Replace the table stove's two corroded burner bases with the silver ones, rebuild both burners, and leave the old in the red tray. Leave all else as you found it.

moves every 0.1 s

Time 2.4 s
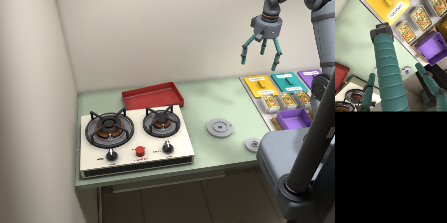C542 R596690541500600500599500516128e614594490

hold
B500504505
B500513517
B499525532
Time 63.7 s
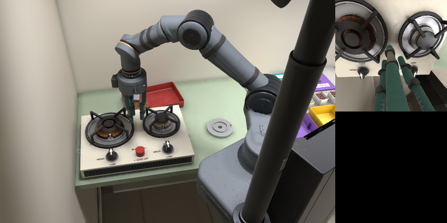C542 R466709475501600500556500583034e518609459

R457501490
R466500492
R477500495
R488500498
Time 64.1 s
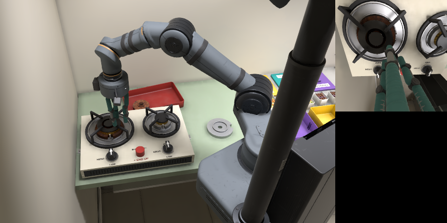C542 R452709471501600500556500583034e506614457

hold
hold
hold
hold
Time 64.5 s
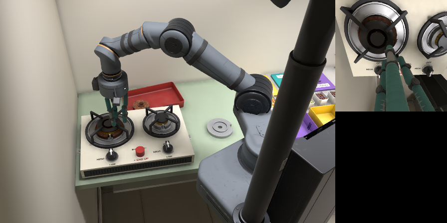C542 R452709471500600500556500583034e505614457

R500509500
R501517500
R501519500
R500515500
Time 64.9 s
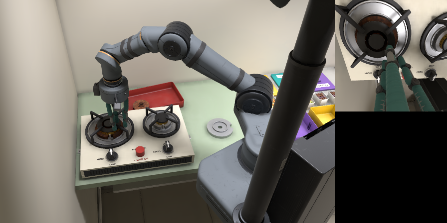C542 R452715471500600500556500583034e504617457

R500508500
hold
R500500500
R500500500500500500466
hold
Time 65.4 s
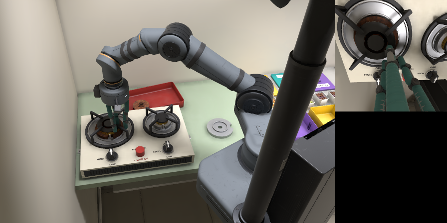C542 R452717471500600500556500583033e504618457

hold
hold
hold
hold
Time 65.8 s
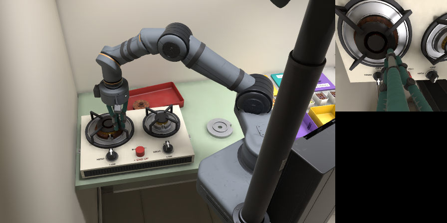C542 R452717471500600500556500583016e504618457

hold
hold
hold
hold
